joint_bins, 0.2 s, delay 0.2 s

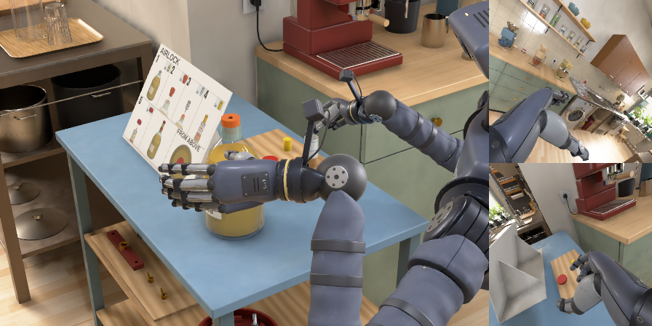R joints 5 41 6 130 7 -84 108, 532 -398 952, 77 21 -60, 26 -97 -1, 41, tips 15 8 124, 15 85 125, 6 44 74, -10 40 66, -22 39 60. L joints 35 61 20 141 45 -91 114, 457 350 1245, 86 -45 -22, -48 -87 -11, 96, tips 15 12 123, 21 -106 124, 4 -106 125, -13 -107 122, -28 -104 102. Torso joints 623. Base. Camera -15 1232 1799, 36 -80 -49, -92 -40 -3

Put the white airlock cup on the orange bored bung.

111 126 143 117 130 148 124 110 128 128 128 128 128 128 128 128 128 128 128 128 128 128 128 128 128 128 128 128 128 128 255 128 128 128 128 128 128 128 128 128 128 128 128 128 128 128 128 128 128 128
